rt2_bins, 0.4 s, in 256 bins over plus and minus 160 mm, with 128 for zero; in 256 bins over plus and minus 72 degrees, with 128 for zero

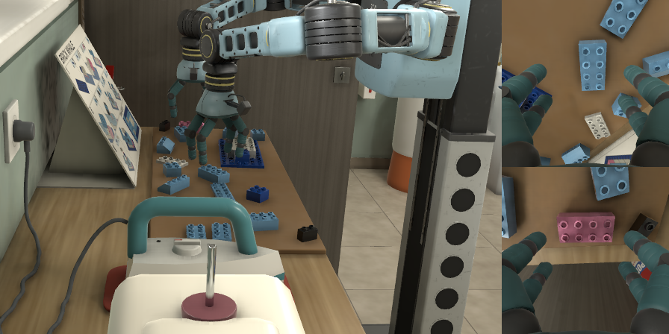R 492 -228 58, 0 -1 -100, 100 -4 0, 76, tips 18 -46 131, 19 46 131, -19 46 131, -19 -46 131. L 459 143 66, 0 -1 -100, 83 55 0, 76, tips 18 46 131, 19 -46 131, -19 -45 131, -19 46 131. Base. Camera 583 1559 506, -13 -94 -31, -99 12 6

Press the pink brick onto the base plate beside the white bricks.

0 128 128 128 128 128 128 80 128 128 128 128 128 128 128 128 128 128 128 128 129 129 127 128 129 129 82 128 128 128 128 128 128 128 128 128 128 128 128 128 128 128
